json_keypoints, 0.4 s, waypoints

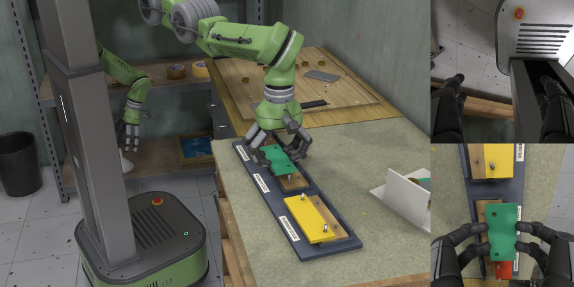R 86 -745 929, 0 1 -100, -95 31 0, 40, tips 18 -28 131, 18 28 131, -18 28 131, -18 -27 131. L 58 188 552, -42 0 -91, 0 -100 0, 126, tips 18 74 147, 18 -74 147, -18 -74 147, -18 74 147. Base. Camera -452 -1395 1465, 44 74 -50, 84 -53 -5
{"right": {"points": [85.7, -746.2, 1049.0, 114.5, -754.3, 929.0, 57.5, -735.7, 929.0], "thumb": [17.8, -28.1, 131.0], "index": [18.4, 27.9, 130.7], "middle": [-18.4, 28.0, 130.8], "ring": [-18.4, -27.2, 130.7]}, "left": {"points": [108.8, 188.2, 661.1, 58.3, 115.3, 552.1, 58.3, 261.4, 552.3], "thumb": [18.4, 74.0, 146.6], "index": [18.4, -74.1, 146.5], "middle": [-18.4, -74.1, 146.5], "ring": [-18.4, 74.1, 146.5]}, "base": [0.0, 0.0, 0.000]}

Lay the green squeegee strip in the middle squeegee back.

{"right": {"points": [84.0, -747.9, 1049.1, 106.1, -754.2, 929.2, 63.3, -740.6, 929.0], "thumb": [18.0, -19.6, 127.1], "index": [18.4, 13.9, 124.8], "middle": [-18.4, 14.0, 124.8], "ring": [-18.4, -14.3, 124.8]}, "left": {"points": [109.0, 188.3, 661.0, 58.4, 115.3, 552.2, 58.4, 261.4, 552.3]}, "base": [0.1, 0.0, 0.000]}
